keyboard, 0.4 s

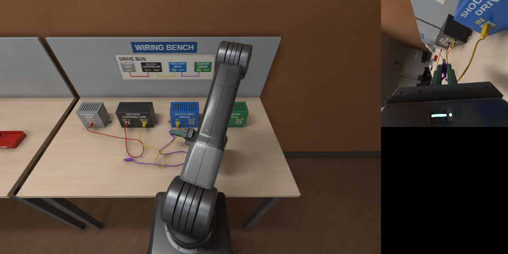R -83 658 556, -91 16 38, 30 89 35, 12. Base. Head 0 48. Camera 777, 0 74 67, 100 0 0

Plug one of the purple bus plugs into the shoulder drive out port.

> d41 f8 w21 k10 e10 j7 x11
